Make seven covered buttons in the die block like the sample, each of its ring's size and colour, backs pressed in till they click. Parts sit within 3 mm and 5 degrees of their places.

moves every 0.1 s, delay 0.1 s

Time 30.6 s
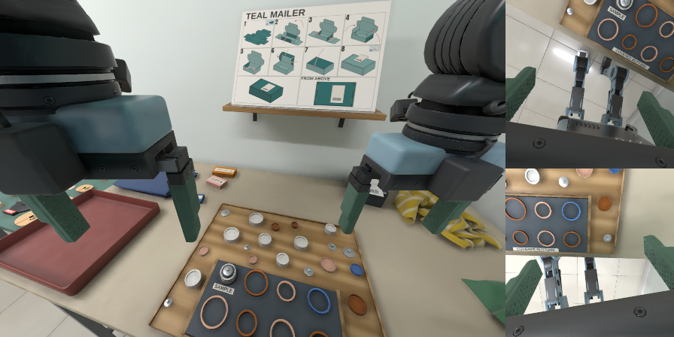C531 R551546289500600500600500500110e622510263 L474535277499600499600501500110e400503270 E500531

hold
B500501500
B500504500
B500508500
B500512500
B499516500
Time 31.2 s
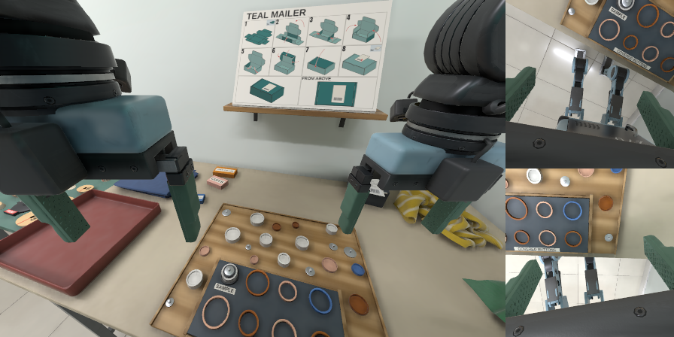C531 R551546289500600500600500500110e621510263 L474535277499600499600501500110e400503270 E500531

B499520500
B499524500
B499526500
B499529500
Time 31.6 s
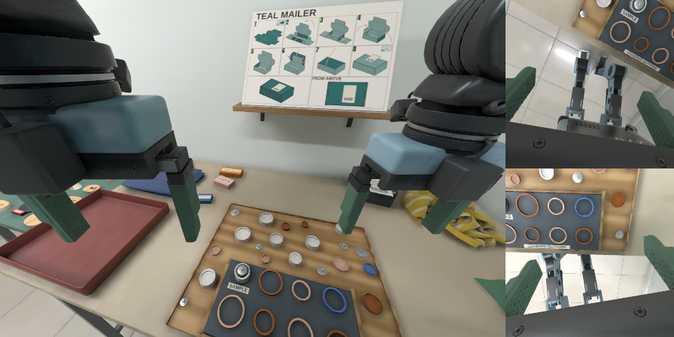C531 R551546289500600500600500500110e621510264 L474535277499600499600501500110e400503270 E500531

B499531500
B499533500
B499535500
B499536500
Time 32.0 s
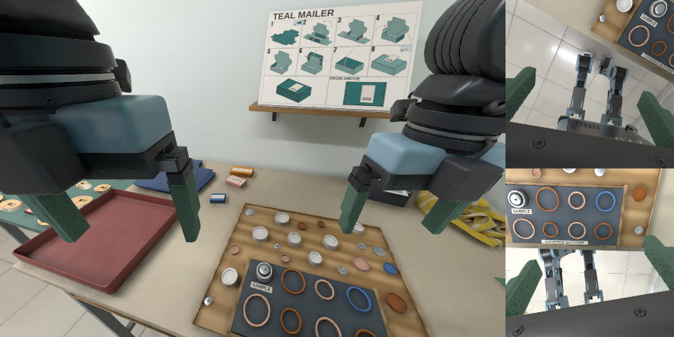C531 R551546289500600500600500500110e621510263 L474535277499600499600501500110e400503270 E500531

B499537500
B499537500
B499537500
B499537500
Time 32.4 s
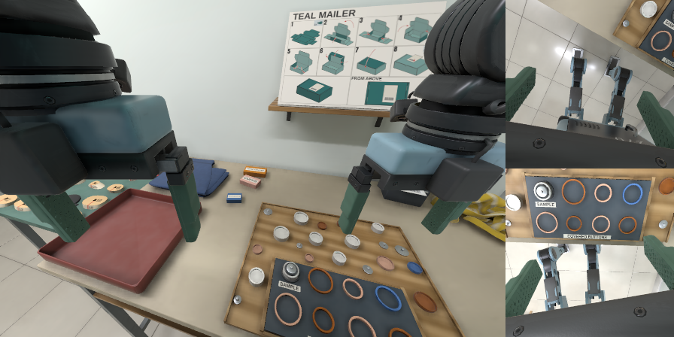C531 R551546289500600500600500500110e622510263 L474535277499600499600501500110e400503270 E500531

B499536500
B499534501
B499532501
B499530500
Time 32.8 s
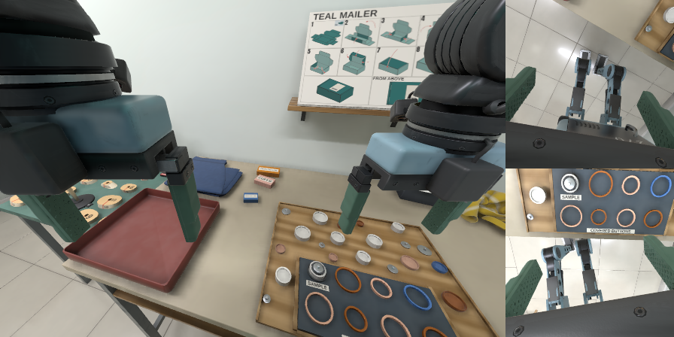C531 R551546289501600500600499500110e622510263 L474535277499600499600501500110e400503270 E500531

B499528499
B499525500
B499522500
B499518500
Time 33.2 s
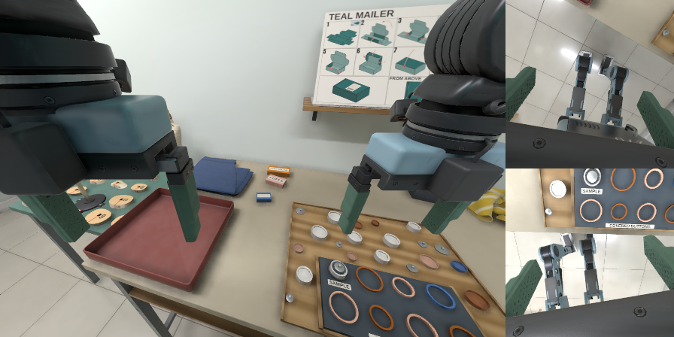C531 R551546289501600500600499500110e622510263 L474535277499600499600501500110e400503270 E500531

B500514500
B500511500
B500507500
hold
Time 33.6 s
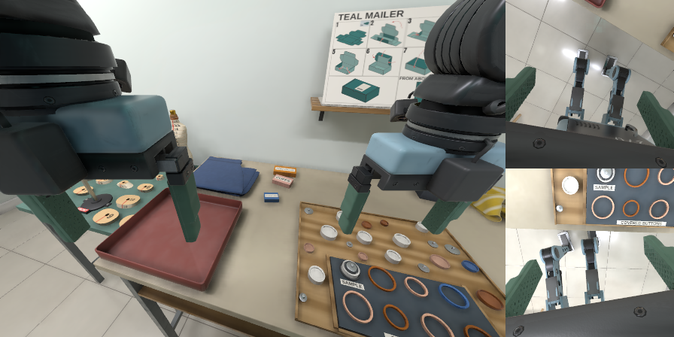C531 R551546289500600500600500500110e622510263 L474535277499600499600501500110e400503270 E500531

hold
hold
hold
hold
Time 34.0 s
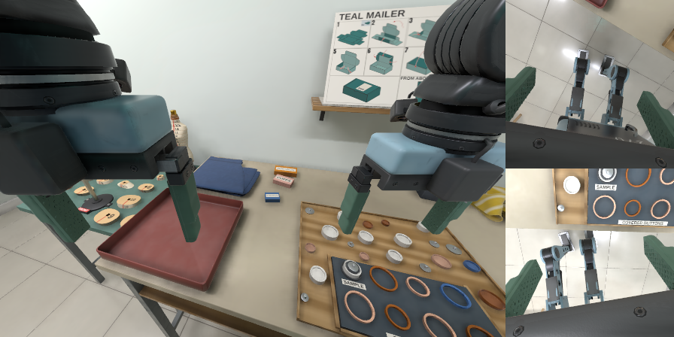C531 R551546289500600500600500500110e621510263 L474535277499600499600501500110e400503270 E500531

hold
hold
hold
E500492
E500478
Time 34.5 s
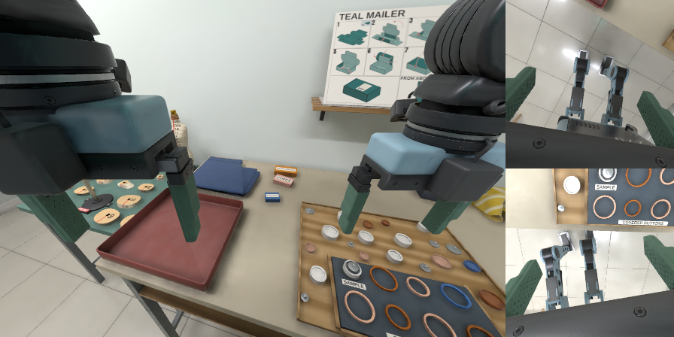C531 R551546289500600500600500500110e621510263 L474535277499600499600501500110e400503270 E500531

E500458
E500437
E500415
E500394
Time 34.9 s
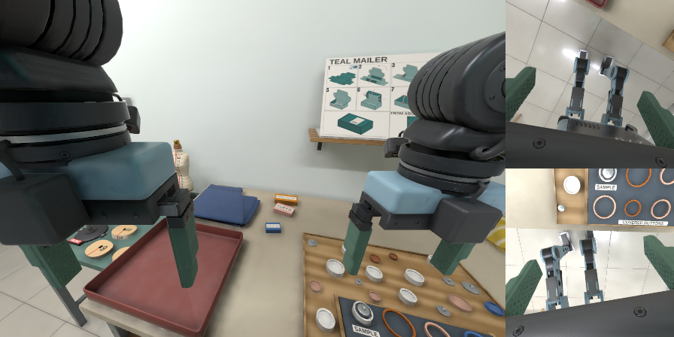C519 R551551288500600500600500500110e622515262 L474540276499600499600501500110e400508268 E500519

E500376
E500359
E468377
E412422
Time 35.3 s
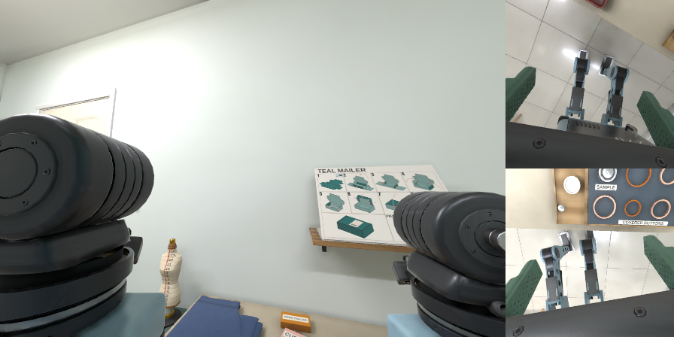C488 R551565290500600500600500501110e621529265 L473554277499600499600501501110e400522269 E500488

E361464
E332488
E320497
E342524
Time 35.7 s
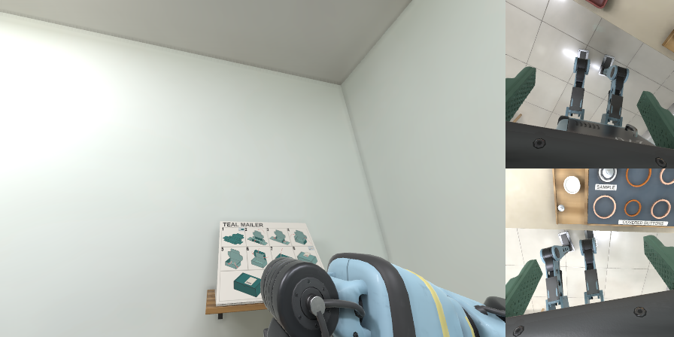C477 R508570307501600500583500556110e580534325 L450558254500600499583501556110e393526206 E466477

E400579
E453625
E484647
E495647
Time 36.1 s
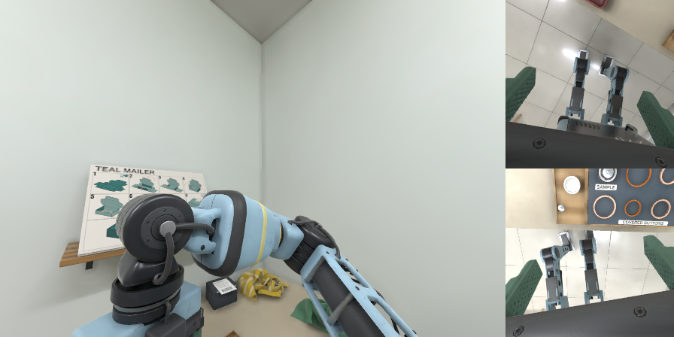C497 R474561298501600500551500586110e532525345 L444550225500600499551501586110e413518158 E441497

E499636
E500620
E500600
E500579
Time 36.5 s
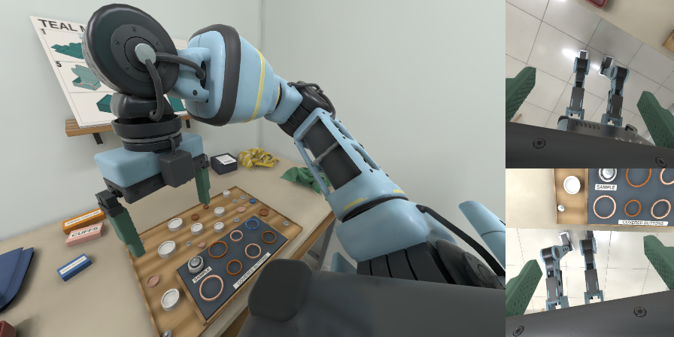C531 R473546299501600500551500586110e531510346 L444535226500600499551501586110e413503159 E441531

E500557
E500534
hold
hold
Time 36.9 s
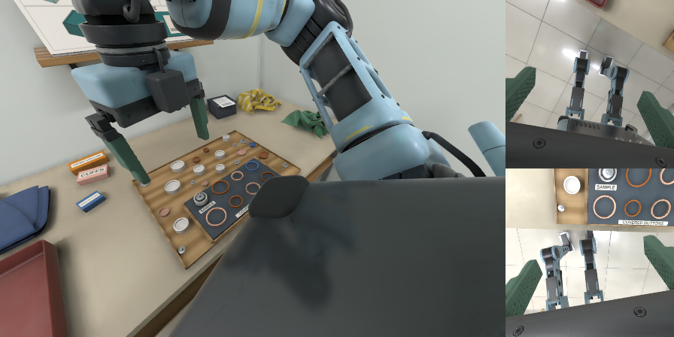C545 R473541302501600500551500586110e531505349 L444529229500600499551501586110e413497162 E440545

hold
hold
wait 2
R497505500500501500460
R493512500500503500460
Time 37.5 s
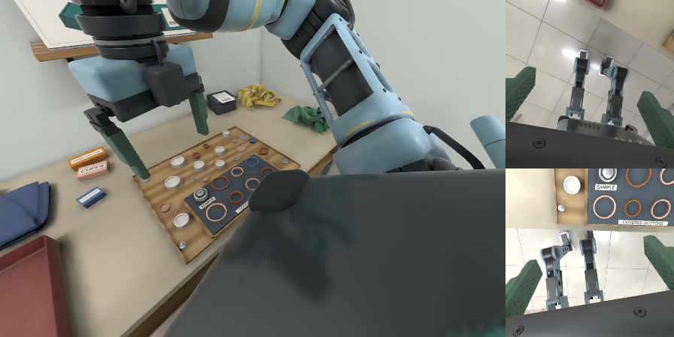C545 R473541302500600500551500586108e531504349 L444529229500600499551501586110e413497162 E440545

R487522501500505500460
R482531501500506501460
R479538501500506501500e486513501
R477543501500506500500e483514500
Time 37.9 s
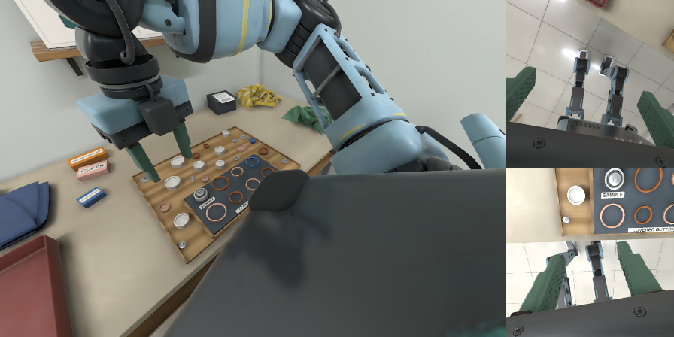C545 R467552302500600500558500582050e528508350 L444529229500600499551501586110e413497162 E440545

R478544501499506500500e483516500
R481544501499506500500
R485542501500506501500
R489538501500506501500
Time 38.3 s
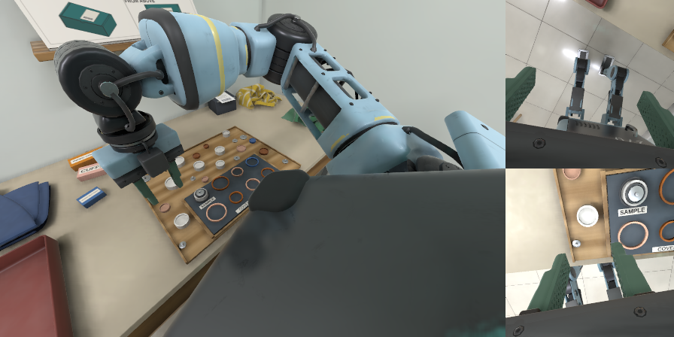C545 R458572303501600500565500576046e520515350 L444529229500600499551501586110e413497162 E440545

R495527500500505500500
R499517500500504500500
R500508500
hold
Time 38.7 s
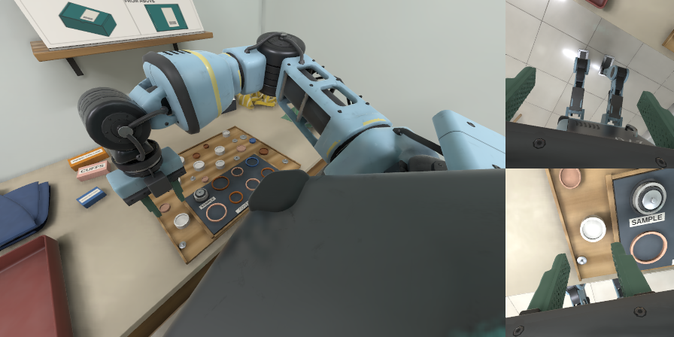C545 R456583303501600500570500571046e517521350 L444529229500600499551501586110e413497162 E440545

hold
hold
R501506501
R501514502e501502501
R502524503
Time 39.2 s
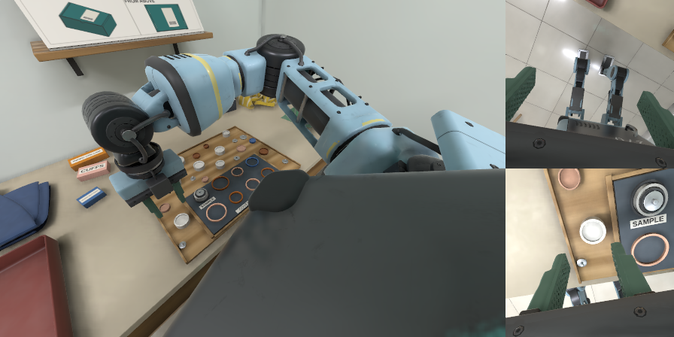C545 R456585303500600500570500571046e517522351 L444529229500600499551501586110e413497162 E440545

R501532503
R501532501
R500527500
R500518500
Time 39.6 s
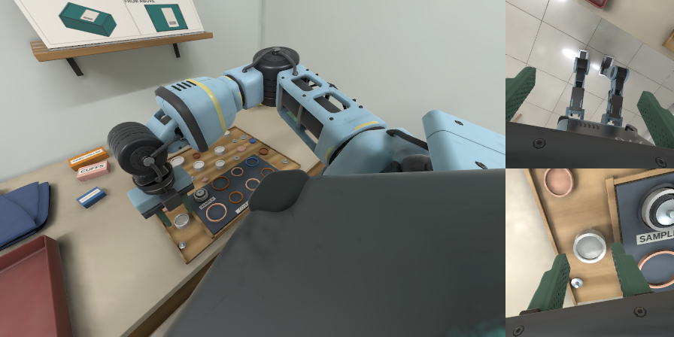C545 R457597304500600500570500571046e517527351 L444529229500600499551501586110e413497162 E440545

R500511500
R500505500
hold
hold
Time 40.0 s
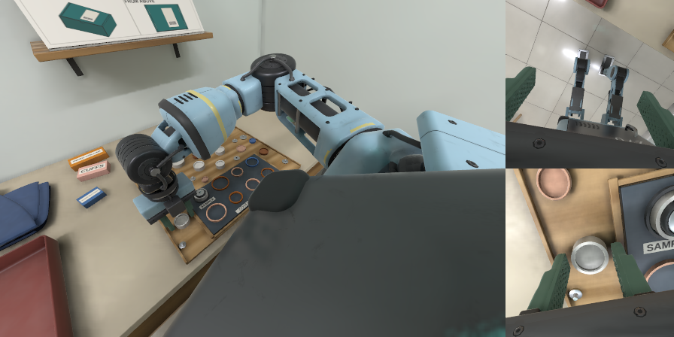C545 R457602304500600500570500572046e516531351 L444529229500600499551501586110e413497162 E440545

R500500500500500500489
hold
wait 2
R500497500
R500491500500500500496
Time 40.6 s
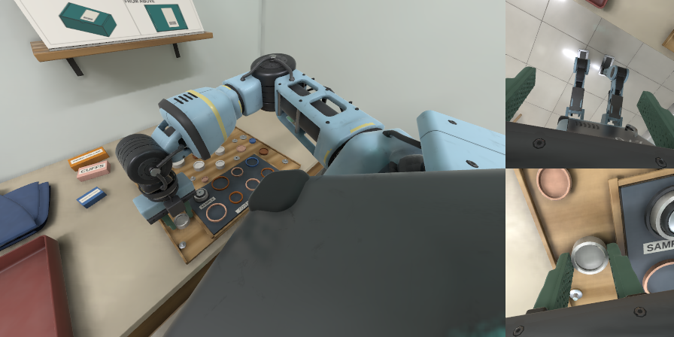C545 R457602304500600500570500572038e516531351 L444529229500600499551501586110e413497162 E440545

R503481502
R508471505
R517472510e522486506
R530481519e536490510
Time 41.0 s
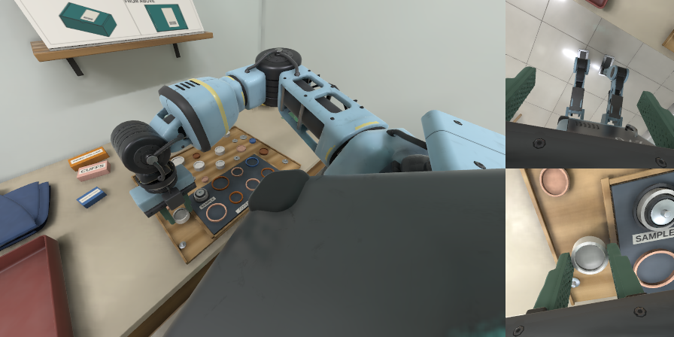C545 R458594305500600500570500571037e519527352 L444529229500600499551501586110e413497162 E440545

R539492525e548499513
R541498526500500500500e553505512
R542500527
R542500526
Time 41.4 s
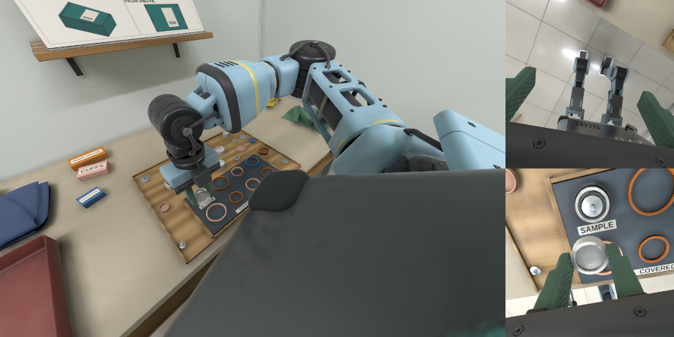C545 R474588315500600500570501571037e538526357 L444529229500600499551501586110e413497162 E440545

R542501526
R541500527
R539502526
R536507523
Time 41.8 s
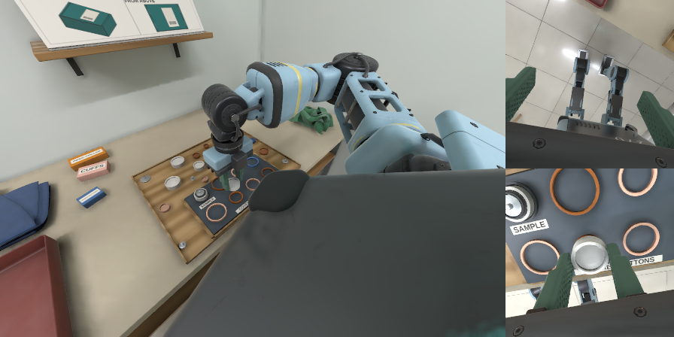C545 R493588326500600499570501571037e564532357 L444529229500600499551501586110e413497162 E440545

R526510516
R513511508
R503509503
R500505501
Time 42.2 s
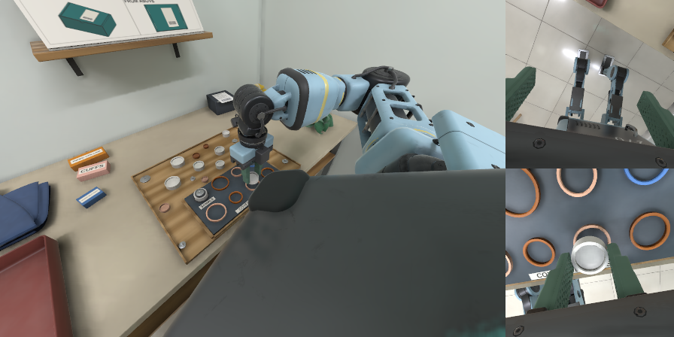C545 R504592334500600499570500571037e579537353 L444529229500600499551501586110e413497162 E440545

hold
hold
hold
R500504500
R500509500
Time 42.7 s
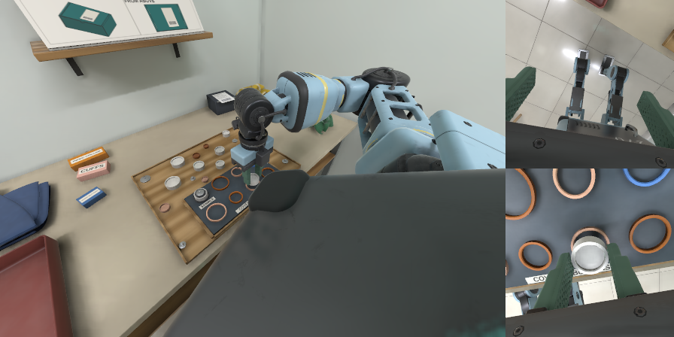C545 R504594334500600500570500571037e579537353 L444529229500600499551501586110e413497162 E440545

R500510500
R500509500
R500507500
R500504500
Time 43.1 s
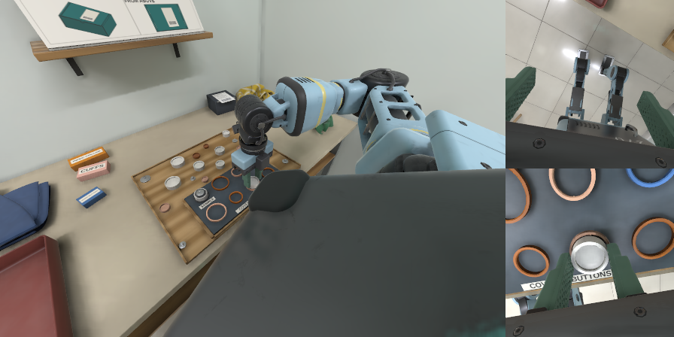C545 R504598334500600500570500571037e579538353 L444529229500600499551501586110e413497162 E440545

hold
R500501500500500500510
R500501500500500500509
R500500500
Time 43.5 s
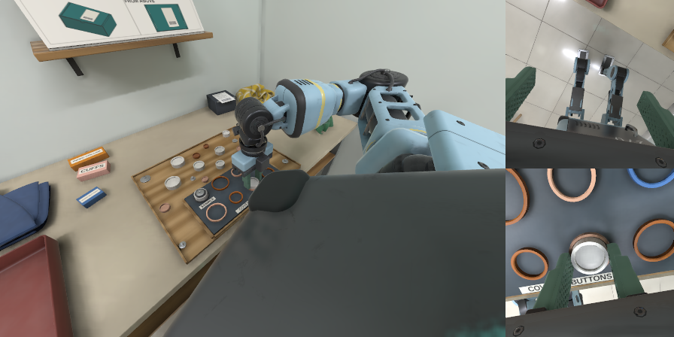C545 R504599334500600500570500571045e579538353 L444529229500600499551501586110e413497162 E440545

hold
R500498500
R500493500
R499486502
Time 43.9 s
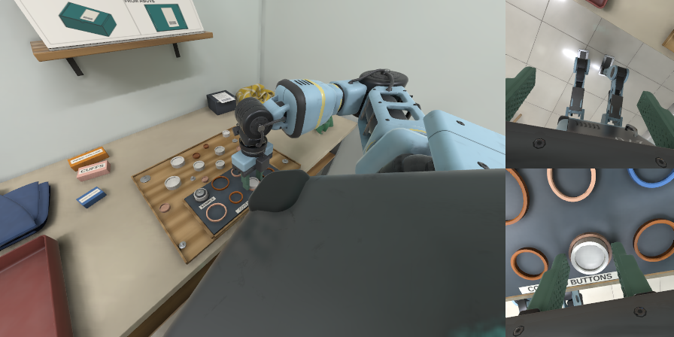C545 R504598334500600500570500571046e579538353 L444529229500600499551501586110e413497162 E440545

R492479511
R485476521500501500500
R476483531e481490505
R470494539500501500500e475489506
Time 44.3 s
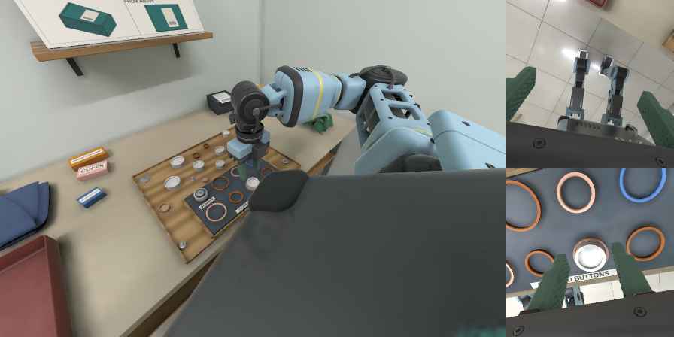C545 R501590339500600500570500571046e577536354 L444529229500600499551501586110e413497162 E440545

R468499543e472492507
R468500543500501500500e471493506
R468500543e469492505
R468501543501502501500
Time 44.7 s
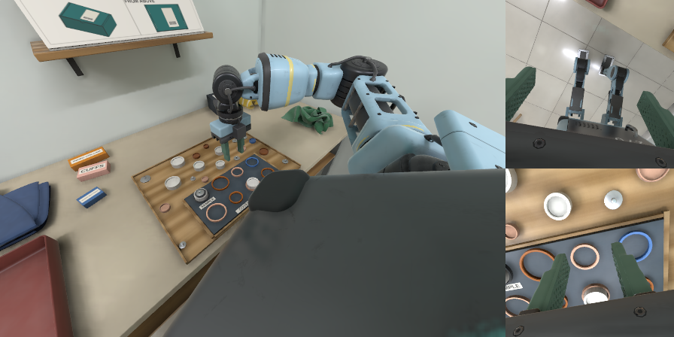C545 R487588357501600499571500570046e565532357 L444529229500600499551501586110e413497162 E440545

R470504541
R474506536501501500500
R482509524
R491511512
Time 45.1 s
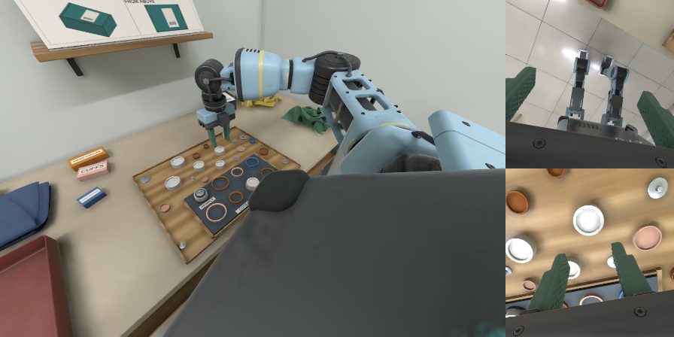C545 R475590375501600499573500568046e550531358 L444529229500600499551501586110e413497162 E440545

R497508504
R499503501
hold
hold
